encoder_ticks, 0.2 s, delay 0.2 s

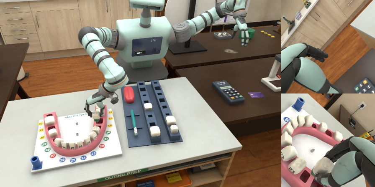R joints 125 54 -125 65 -118 118 -89, 621 -364 122, 1 -1 -100, -29 -96 1, 26, tips 12 19 104, 17 57 106, 4 58 105. L joints 100 124 -55 116 135 -92 51, 417 414 293, 0 0 -100, -100 0 0, 81, tips 13 10 103, 18 -89 104, 3 -90 105. Torso joints 149. Base. Camera 1347 -363 733, -79 21 -58, 26 97 0
3472,2660,627,2785,707,3386,1038,26,12,19,104,17,57,106,4,58,105,3189,3458,1419,3369,3587,1000,2630,81,13,10,103,18,-89,104,3,-90,105,149,0,0,2048

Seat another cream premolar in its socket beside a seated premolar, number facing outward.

3446,2659,638,2794,707,3364,1069,11,15,41,98,17,41,101,4,51,103,3189,3457,1419,3369,3587,1001,2630,81,13,10,103,18,-89,104,3,-90,105,149,0,0,2048
